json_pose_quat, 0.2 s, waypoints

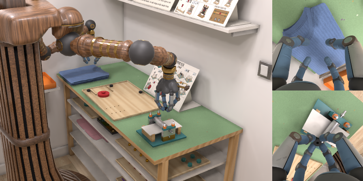R 530 -494 159, 0 1 -100, -92 39 0, 22, tips 0 -21 178, 21 0 178, 0 21 178, -21 0 178. L 665 507 137, 0 0 -100, 0 -100 0, 70, tips 0 45 179, 45 0 179, 0 -45 179, -45 0 179. Base. Camera -706 -1751 1030, 57 71 -40, 78 -62 1
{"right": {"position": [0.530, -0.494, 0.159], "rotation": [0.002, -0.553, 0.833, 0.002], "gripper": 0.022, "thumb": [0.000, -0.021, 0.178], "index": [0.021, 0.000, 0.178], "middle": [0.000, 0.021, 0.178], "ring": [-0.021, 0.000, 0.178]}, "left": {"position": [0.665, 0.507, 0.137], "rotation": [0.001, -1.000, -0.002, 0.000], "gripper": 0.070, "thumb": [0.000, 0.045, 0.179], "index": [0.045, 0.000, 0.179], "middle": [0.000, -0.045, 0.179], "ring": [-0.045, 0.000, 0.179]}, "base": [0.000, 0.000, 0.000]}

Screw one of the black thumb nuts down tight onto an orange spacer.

{"right": {"position": [0.500, -0.575, 0.150], "rotation": [0.000, -0.655, 0.756, 0.002], "gripper": 0.007, "thumb": [0.000, -0.017, 0.176], "index": [0.015, 0.000, 0.175], "middle": [0.000, 0.015, 0.175], "ring": [-0.016, -0.002, 0.175]}}
